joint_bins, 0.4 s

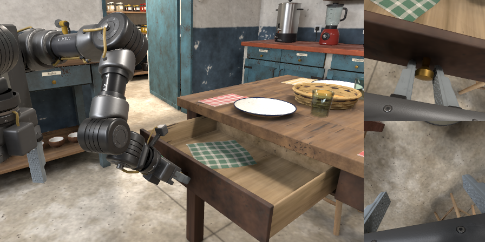R joints 139 29 -124 139 -54 22 -165, 368 -212 842, 0 0 -100, 0 100 0, 110. L joints 102 -16 -138 94 -84 -14 67, 567 143 673, 54 54 -64, 71 -71 0, 26. Torso joints 503. Camera 656 -510 1084, -12 93 -35, 99 13 0

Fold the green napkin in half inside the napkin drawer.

128 127 128 127 128 128 128 255 159 125 135 148 140 153 130 194 128
